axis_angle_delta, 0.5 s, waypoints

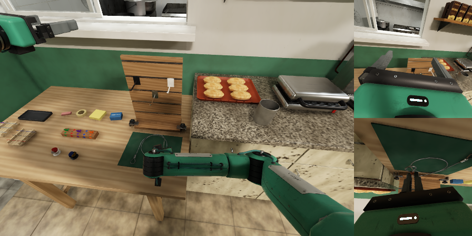R 545 53 70, 71 -8 -70, -8 98 -19, 8. L 583 297 592, 94 -33 -7, -33 -94 -3, 110. Camera 137 -1 677, 72 -3 -69, -4 -100 0

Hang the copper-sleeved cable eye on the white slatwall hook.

right position: 2.0 -0.6 6.3; rotation: -0.75 -0.01 0.66 35.2; gripper: 0.0
left position: 0.0 0.0 0.0; rotation: 0.88 -0.47 0.09 0.1
